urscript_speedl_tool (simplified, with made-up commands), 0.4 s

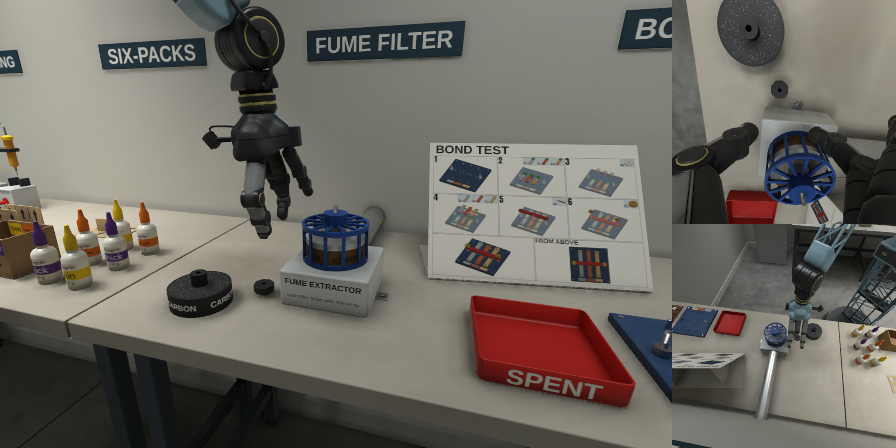R -111 179 597, 7 100 4, 20 -5 98, 64, tips 0 -45 176, 30 124 158, 0 42 178, -30 125 157. Camera 334, 0 31 95, 100 0 0

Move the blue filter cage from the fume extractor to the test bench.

speedl(in_tool([-0.040, 0.009, -0.041, -0.36, -0.26, 1.32]), a=5)
rq_move(147)
set_thumb([0.000, 0.000, 0.000])
set_index([0.000, 0.000, 0.000])
set_middle([0.000, 0.000, 0.000])
set_ring([0.000, 0.000, 0.000])
